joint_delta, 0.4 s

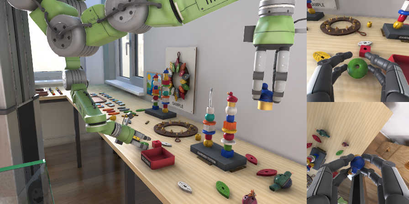R joints 26 44 53 15 122 145 -143, 602 -451 1108, 0 0 -100, -51 -86 0, 17, tips 19 -15 144, 18 18 145, -18 12 144, -18 -17 145. L joints -63 -36 51 56 88 100 -12, 386 81 797, 75 44 -50, 50 -86 0, 28, tips 18 23 145, 18 -21 144, -18 -33 146, -18 32 146. Torso joints 760. Base. Camera 324 -881 1191, 10 97 -22, 99 -11 1

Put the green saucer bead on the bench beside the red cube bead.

R500500501499500501500485t500506497i500483493m500494498r500516493 L503512485490508484517539t500517502i500480503m500490500r500510500 B500500500
